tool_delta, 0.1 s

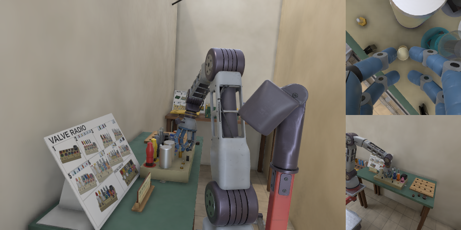R 65 347 1045, -18 97 -16, -69 -1 72, 14, tips 18 -15 147, 18 15 147, -18 13 147, -18 -13 147. Base. Camera 426, 1 18 98, 100 -4 0

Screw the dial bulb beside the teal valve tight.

R500494500492500534486t500508497i500491496m500491496r500509496 B500500500
